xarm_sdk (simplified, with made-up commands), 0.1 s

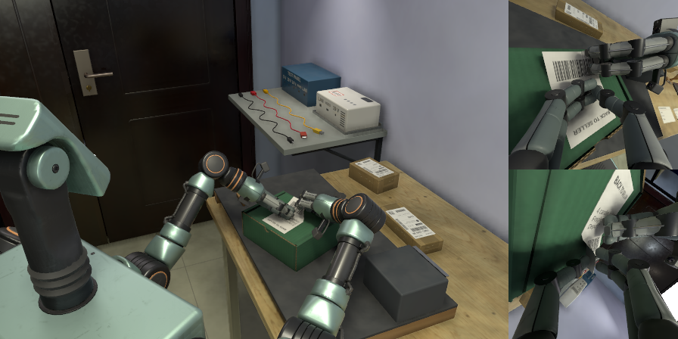R 715 34 156, 39 82 -42, -46 56 68, 7, tips 0 -13 145, 12 11 146, -12 10 146. L 674 67 146, 40 -72 -57, -59 -68 44, 0, tips 0 6 145, 12 -3 146, -12 -1 145. Base. Camera -116 -427 772, 70 53 -47, 59 -80 -3
right.set_servo_cartesian([715.1, 34.5, 155.5, 121.3, 36.8, 174.8])
right.set_gripper_position(48)
right.move_thumb(0.0, -13.5, 145.0)
right.move_index(11.5, 11.0, 146.4)
right.move_middle(-11.5, 10.5, 146.3)
left.set_servo_cartesian([673.7, 66.9, 145.7, 142.2, -44.0, -12.5])
left.set_gripper_position(0)
left.move_thumb(0.0, 6.2, 145.3)
left.move_index(11.5, -3.0, 146.4)
left.move_middle(-11.5, -1.5, 144.9)
base.move(0.0, 0.0, 0.0)

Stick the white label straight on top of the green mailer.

right.set_servo_cartesian([718.0, 32.6, 159.0, 121.3, 37.3, 174.3])
right.set_gripper_position(47)
right.move_thumb(0.0, -13.3, 144.1)
right.move_index(11.5, 11.4, 146.0)
right.move_middle(-11.5, 10.8, 146.3)
left.set_servo_cartesian([672.6, 67.0, 139.9, 142.2, -43.4, -12.5])
left.move_thumb(0.0, 4.0, 144.3)
left.move_index(11.5, -1.9, 146.0)
left.move_middle(-11.5, -3.6, 146.0)
base.move(0.1, 0.0, 0.0)
